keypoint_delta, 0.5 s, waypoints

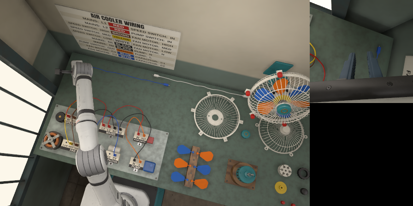R -397 1100 454, -45 84 28, -7 -35 93, 22. Base. Camera 1255, 0 96 27, 100 0 0

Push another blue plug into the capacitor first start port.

R544555569438457500459468502 B500500500
